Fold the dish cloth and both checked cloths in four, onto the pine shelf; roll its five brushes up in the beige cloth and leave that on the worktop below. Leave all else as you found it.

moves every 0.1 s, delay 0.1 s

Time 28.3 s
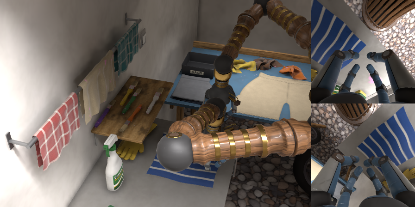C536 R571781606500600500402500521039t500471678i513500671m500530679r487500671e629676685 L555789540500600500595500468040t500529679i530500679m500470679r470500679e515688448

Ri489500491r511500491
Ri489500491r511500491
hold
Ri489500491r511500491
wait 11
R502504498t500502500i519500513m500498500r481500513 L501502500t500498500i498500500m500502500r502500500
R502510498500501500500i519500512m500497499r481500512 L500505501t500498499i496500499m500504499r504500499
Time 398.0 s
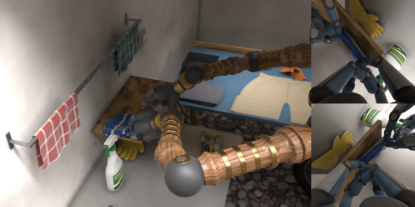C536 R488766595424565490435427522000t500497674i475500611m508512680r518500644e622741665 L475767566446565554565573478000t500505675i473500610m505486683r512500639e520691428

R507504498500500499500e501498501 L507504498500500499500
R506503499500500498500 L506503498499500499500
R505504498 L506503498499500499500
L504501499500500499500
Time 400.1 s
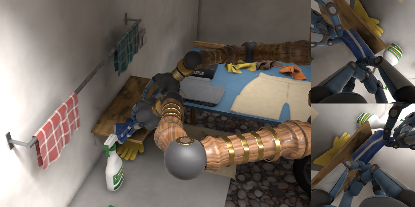C536 R489753593430570487429434524000t500497674i475500611m508512680r518500644e616730668 L480753565451570552571567476000t500505675i473500610m505486683r512500639e520673428

R506479498496498497500 L507478499497499497500e501473510
R507479498496498497500 L508477499496498496500e501474510
R509479498497498496500 L509477498496498496500e503473509
R510480498497498496500 L510477498496498496500
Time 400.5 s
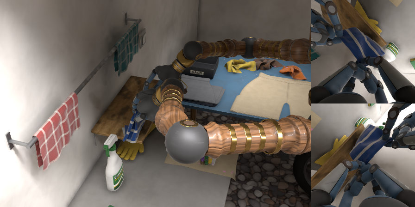C536 R491745593433572481426438526000t500497674i475500611m508512680r518500644e614725670 L482744564454575548574562474000t500505675i473500610m505486683r512500639e521661431

R510481497496498496500 L511478498496498496500
R511482497496498496500 L511479497496498496500
R512486497496498496500e500491503 L512481497496499496500e501492505
R512489497496498496500 L512483497496499496500e498502504
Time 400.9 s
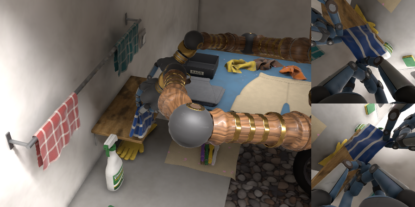C536 R496736592439575475421445527000t500497674i475500611m508512680r518500644e614720672 L486734563457581541579555473000t500505675i473500610m505486683r512500639e523651433

R511493496495498497500 L511487496495498496500e497502507
R511497496494498497500 L511489496495498497500e499494510
R512499496493497497500 L512490497495498497500e500491511
R513500496493497498500 L514491497494498497500e497500511
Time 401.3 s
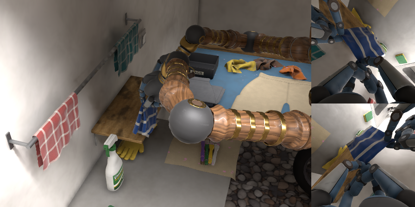C536 R500733590443576467418451529000t500497674i475500611m508512680r518500644e616720673 L491727561461585534582549472000t500505675i473500610m505486683r512500639e524648434

R514500495493497498500 L514491497494498497500e495507510
R514501494492497498500 L514492496494498497500e496503511
R513501494492497498500 L514493495494498497500e498497512
R514501493492497497500 L515493495494498497500e496503512
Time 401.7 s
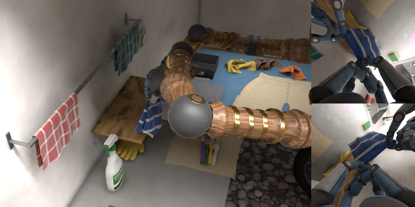C536 R506733588447573456415457530000t500497674i475500611m508512680r518500644e621725673 L497724560464590526585543470000t500505675i473500610m505486683r512500639e523648438

R514501493493497497500 L515493496494498497500e493512512
R513502493493497498500 L514494496494498497500
R512503493492497498500 L513496496494498497500
R512502493492497498500 L513495496494498498500
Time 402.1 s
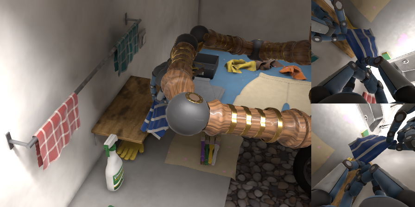C536 R512734585452569446412463531000t500497674i475500611m508512680r518500644e625731672 L503722558468593517588536469000t500505675i473500610m505486683r512500639e522649442

R510502494493497498500 L512496497494498498500
R509502494493497498500 L510497497494498497500
R507503495493497498500 L507498497495498497500e497502513
R505503495493497498500 L506498498495498498500e496506513
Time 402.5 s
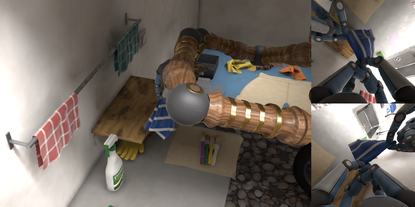C536 R516735582456564436410470531000t500497674i475500611m508512680r518500644e629738670 L508720556471595507590530469000t500505675i473500610m505486683r512500639e522646447

R504503494493498499500 L506499498494499499500e495508515
R504503494493498500500 L506499498494499500500e495508516
R505503495493498501500 L506499499494498500500
R505504495493499501500 L506499499495498500500
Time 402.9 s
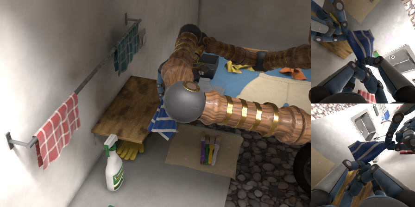C536 R518736580460557428408474531000t500497674i475500611m508512680r518500644e632744667 L510720555472596499591526468000t500505675i473500610m505486683r512500639e520648452

R504504495493499500500 L505499498495499500500
R503504494494498500500 L504499498495499500500
R501505494494498501500 L503500498495499500500
R501505494494499501500 L503500499495499500500
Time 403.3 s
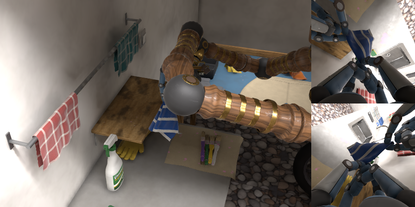C536 R520738578461550423408477532000t500497674i475500611m508512680r518500644e635752662 L512720555473596492592524468000t500505675i473500610m505486683r512500639e520646458

R502505495495499500500e503510493 L503499499495499500500
R503504495495499500500e502508494 L503499499495499500500
R502504495495499500500 L504499499496499500500
R501505495495499500500 L503499499497499500500
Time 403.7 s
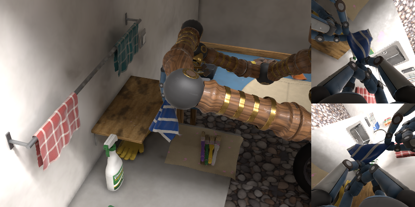C536 R520740576462541417408479532000t500497674i475500611m508512680r518500644e637757659 L513720555473595483592521468000t500505675i473500610m505486683r512500639e521645463

R501504494495499500500 L502499498496499500500
R501504495496499500500 L502500498496499500500
R500504496496499500500 L502500499497499500500
R500503496496499501500 L501499499497500500500
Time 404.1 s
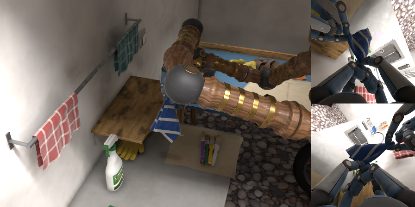C536 R520742574463535414407481532000t500497674i475500611m508512680r518500644e639762655 L514720555473594477593519468000t500505675i473500610m505486683r512500639e521644467

R500503495497499501500 L501499499498500500500
R501503496498499500500 L502499499498499500500
R501501497
hold
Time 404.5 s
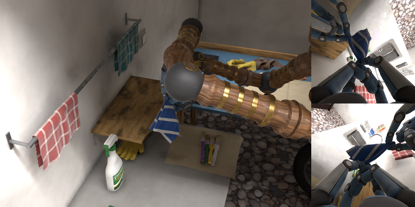C536 R520744573464530412407482531000t500497674i475500611m508512680r518500644e639765652 L514720555474593473593517468000t500505675i473500610m505486683r512500639e521644470

hold
hold
hold
hold
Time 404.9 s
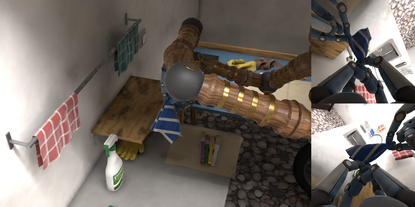C536 R520744573465530412407482531000t500497674i475500611m508512680r518500644e639765651 L514720555474593473593517468000t500505675i473500610m505486683r512500639e521644471

hold
R501499497 L501500497
hold
hold
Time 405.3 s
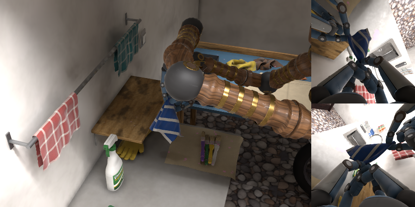C536 R520744573465530412407482531000t500497674i475500611m508512680r518500644e639765651 L514720555474593473593517468000t500505675i473500610m505486683r512500639e521644470

hold
hold
hold
hold
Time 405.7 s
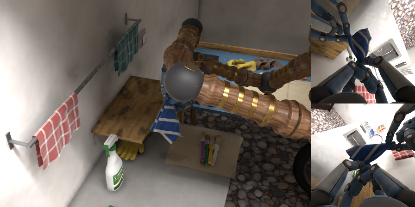C536 R520744573465530412407482531000t500497674i475500611m508512680r518500644e639765651 L514720555474593473593517468000t500505675i473500610m505486683r512500639e521644470

hold
hold
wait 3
R502497500502501499500 L501498498502501499500
R503494502504501498500 L501497497504501499500
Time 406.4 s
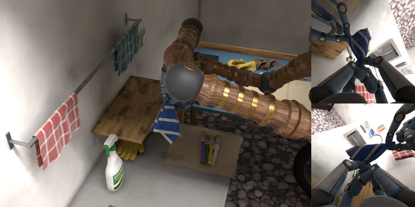C536 R520744573465530412407482531000t500497674i475500611m508512680r518500644e639765651 L514720555474593473593517468000t500505675i473500610m505486683r512500639e521644470

R504491503506501498500 L501497496506501498500
R504490503508501497500 L502497496506501497500
R504490503509501497500 L501498495507501497500e499504483
R504489504509501497500 L501497497508501497500
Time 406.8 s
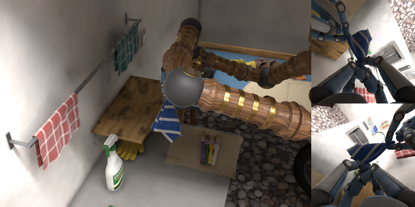C536 R521741575464539415407483532000t500497674i475500611m508512680r518500644e637759657 L514719554476595480593517468000t500505675i473500610m505486683r512500639e520646464

R505487504509502496500e489471520 L501496496508501497500
R505485504510502496500e488467521 L502496495508502496500
R505484503511502496500 L502496495509502496500
R505484502511502495500 L501496495510501496500
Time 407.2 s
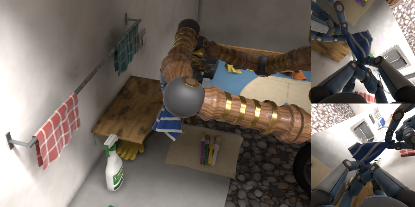C536 R523736577465553423406484532000t500497674i475500611m508512680r518500644e634747666 L515718553481598492593516468000t500505675i473500610m505486683r512500639e520648455

R504483501512502495500 L501496494510502496500
R503482500513502495500 L502496494511502496500
R504480498513502495500 L502496494511502495500
R504479497512501495500 L502496494512502494500
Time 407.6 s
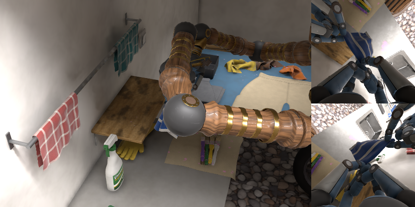C536 R524730579467569435406486532000t500497674i475500611m508512680r518500644e626730673 L515717552487599508594515468000t500505675i473500610m505486683r512500639e520654443

R503478497512501494500e473450506 L502496495513501494500
R503477497512501494500 L502496494514502494500e504528470
R504476496513501494500 L503496493514502494500e505530471
R503476495513502494500 L503495493514502494500e506533472
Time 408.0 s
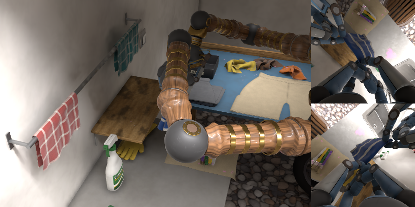C536 R525721579473582450406488532000t500497674i475500611m508512680r518500644e615708676 L516715551496596527594513468000t500505675i473500610m505486683r512500639e521665429

R503476495512502495500 L503495494514502493500e507535474
R503476496512501495500 L502496495514502493500
R502476497512501494500 L501496497514501494500
R501476497512501494500 L500496497513501494500
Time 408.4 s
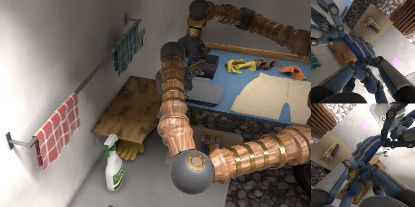C536 R527711578479592467406490532000t500497674i475500611m508512680r518500644e604687673 L517713549507588546594510468000t500505675i473500610m505486683r512500639e524679417

R501478496510501496500 L501496497513502495500
R500480495508501497500 L501496498513502496500
R500481495507501498500e486472485 L501497499513501496500
R500481494507500498500e487470484 L501497499513501496500
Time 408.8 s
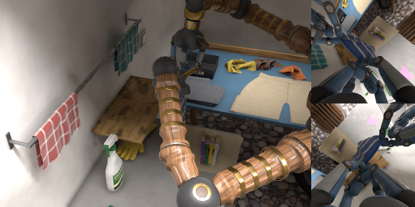C536 R526701576485597482406492532000t500497674i475500611m508512680r518500644e596671666 L517711549514577563594509467000t500505675i473500610m505486683r512500639e528695410

R500483493507500498500e491466484 L502497499512501496500
R499484492506501498500e495462484 L502497499510501496500
R499484492505501498500e493469483 L501497500510501497500
R499485493505501499500e490480483 L501497500510501497500
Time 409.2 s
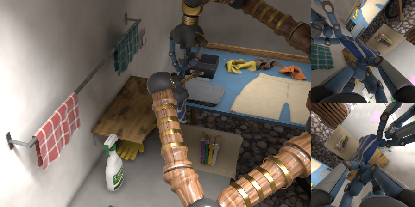C536 R526695574488599491406491532000t500497674i475500611m508512680r518500644e592655660 L517710549519565574594509468000t500505675i473500610m505486683r512500639e533709406

R499488493505500499500e490486484 L501498500508501497500
R499489494504500499500 L501498500507501497500
R500490495504500499500 L501498501507500498500
R500491496503500499500 L502498501506500498500
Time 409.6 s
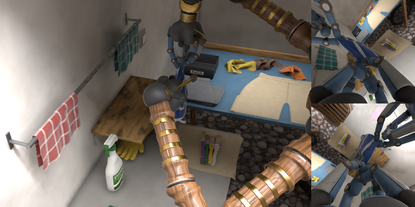C536 R524689571491600499406491532000t500497674i475500611m508512680r518500644e589647653 L517708548523553581594509467000t500505675i473500610m505486683r512500639e537720406

R501494497
L502499501501500500500
hold
hold
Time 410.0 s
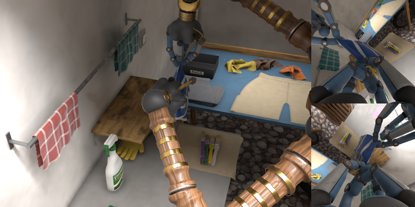C536 R524686569492600502406492532000t500497674i475500611m508513680r518500644e587644650 L517707548525547585594509468000t500505675i473500610m505486683r512500639e539724406

hold
hold
hold
hold
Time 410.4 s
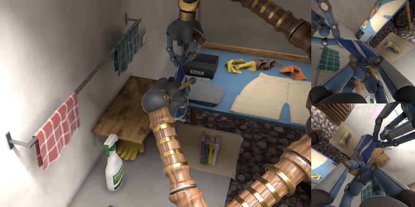C536 R524686569492600502406492532000t500497674i475500611m508513680r518500644e587644650 L517707549525547585594509468000t500505675i473500610m505486683r512500639e539724406

R503500502
R503500503 L503499503
hold
hold
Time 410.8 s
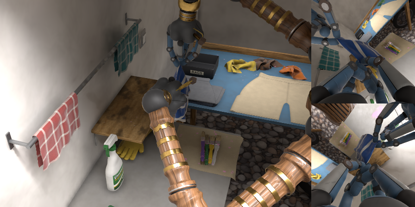C536 R524686569492600502406492532000t500497674i475500611m508513680r518500644e587645650 L517707549525547585594509468000t500505675i473500610m505486683r512500639e539724406

hold
hold
hold
hold
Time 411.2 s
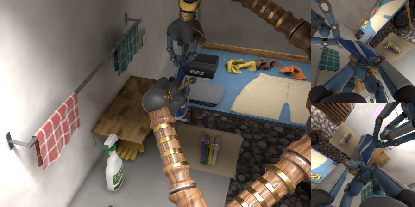C536 R524686569492600502406492532000t500497674i475500611m508513680r518500644e587645650 L517707549525547585594509468000t500505675i473500610m505486683r512500639e539724406

hold
hold
hold
hold
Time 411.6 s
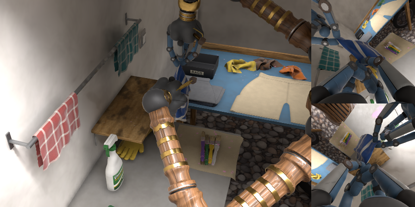C536 R524686569492600502406492532000t500497674i475500611m508513680r518500644e587645650 L517707549525547585594509468000t500505675i473500610m505486683r512500639e539724406

hold
hold
hold
Lt500501500m498501499
Lt500511503m495494501
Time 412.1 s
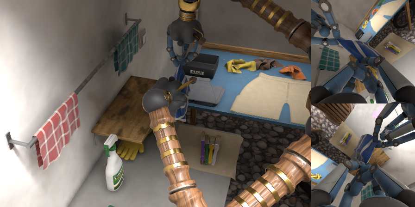C536 R524686569492600502406492532000t500497674i475500611m508513680r518500644e587645650 L517707549525547585594509468000t500505675i473500610m505486683r512500639e539724406

hold
Lt500511502m496494501
Lt500511502m499494501
Lt500511502m499494501
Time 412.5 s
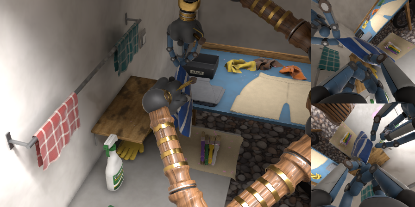C536 R524686569492600502406492532000t500497674i475500611m508513680r518500644e587645650 L517707549525547585594509468014t500515678i473500610m501481684r512500639e539724406

Lt500511501m500494500
Lt500511501m500494500
Lt500511500m500494500
Lt500506499m500494500
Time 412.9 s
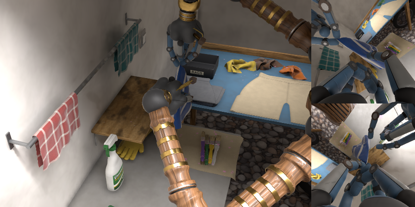C536 R524686569492600502406492532000t500497674i475500611m508513680r518500644e587645650 L517707549525547585594509468034t500528679i473500610m500475684r512500639e539724406

Lt500501498m500494500
Lt500496497m500494500
Lt500495497m500494500
Lm500494499
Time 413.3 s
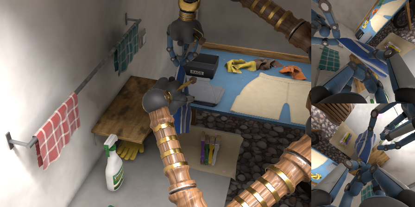C536 R524686569492600502406492532000t500497674i475500611m508513680r518500644e587645650 L517707549525547585594509468045t500533677i473500610m500468684r512500639e539724406

Lm500494499
Lm500494499
L501500498m500498498
L499500492500500499500t500501500m500501498
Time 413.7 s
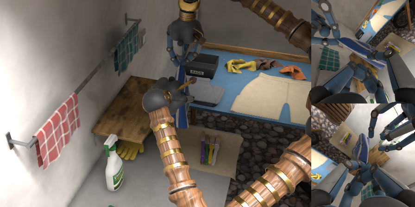C536 R524686569492600502406492532000t500497674i475500611m508513680r518500644e587645650 L517708549525547585594509468049t500529675i473500610m500461682r512500639e539724406

L498501487501500497500m500503497e505503495
L497502485501500497500m500504497
L496503483500500497500m500503498
L497504483500501497500
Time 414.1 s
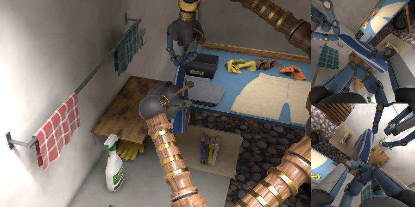C536 R524686569492600502406492532000t500497674i475500611m508513680r518500644e587645650 L515708543526545586595506468046t500530675i473500610m500465679r512500639e542726403

L498506485501501497500
L498507487501500496500
L499509489501500496500
L500512490501500498500
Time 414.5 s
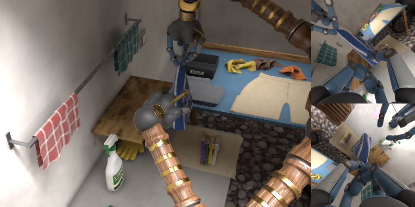C536 R524686569492600502406492532000t500497674i475500611m508513680r518500644e587645650 L513711537529542586595501468045t500530675i473500610m500465679r512500639e546731401

L501516492502500499500e511513498
L503519493502500499500
L503523493502500499500
L503527493503500499500
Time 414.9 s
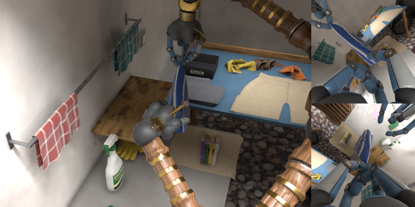C536 R524686569492600502406492532000t500497674i475500611m508513680r518500644e587645650 L513718532530539587595500468045t500530675i473500610m500465679r512500639e552738399

L503530494503500500500
L503531496502501500500e516522504
L502530497502500499500e515518504
L502530498502500499500e515519506
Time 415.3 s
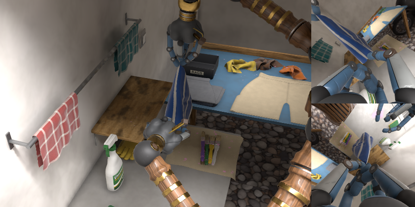C536 R524686569492600502406492532000t500497674i475500611m508513680r518500644e587645650 L514733529530534589595500468045t500530675i473500610m500465679r512500639e561749400

L503528498502500499500e514518507
L502527500502500499500e512517508
L502525501502500499500e510515509
L502524502502500500500e509513509
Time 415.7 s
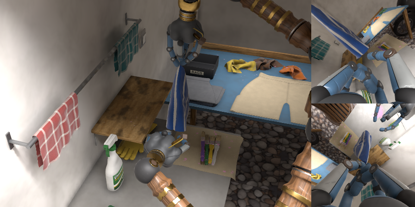C536 R524686569492600502406492532000t500497674i475500611m508513680r518500644e587645650 L514746529531529591595500468045t500530675i473500610m500465679r512500639e569759403

L502523502502500500500e508512508
L502521502502500499500e507511508
L502520502502500499500
R502499501 L502519503
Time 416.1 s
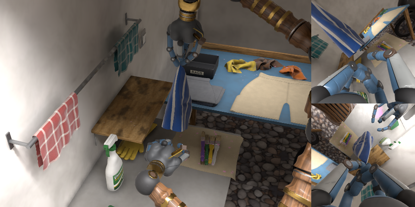C536 R524686569492600502406492532000t500497674i475500611m508513680r518500644e587645650 L514755529531525592595500468045t500530675i473500610m500465679r512500639e575765406

L503517503501500500500
L503516503502500499500
L502514503
L502512503501500500500
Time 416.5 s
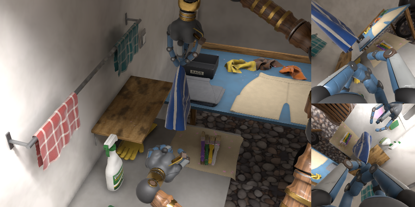C536 R524686569492600502406492532000t500497674i475500611m508513680r518500644e587645650 L515764530532521592595500468045t500530675i473500610m500465679r512500639e579770410

L502508503
L502503502
hold
hold
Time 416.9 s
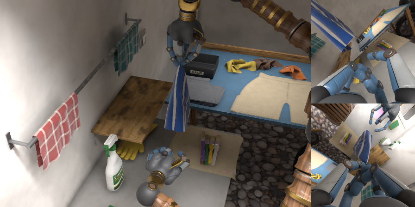C536 R524686570492600502406492532000t500497674i475500611m508513680r518500644e587645650 L515767531531521593595500468045t500530675i473500610m500465679r512500639e580772412

hold
hold
hold
hold
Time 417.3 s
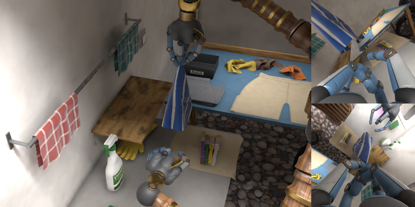C536 R524686570492600502406492532000t500497674i475500611m508513680r518500644e587645650 L515767531531521593595500468045t500530675i473500610m500465679r512500639e580772412

hold
hold
hold
hold
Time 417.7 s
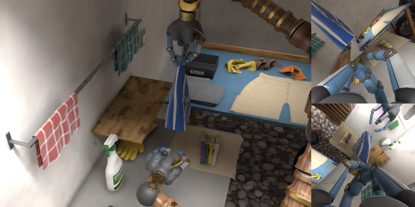C536 R524686570492600502406492532000t500497674i475500611m508513680r518500644e587645650 L515767531531521593595500468045t500530675i473500610m500465679r512500639e580772412

hold
hold
hold
hold
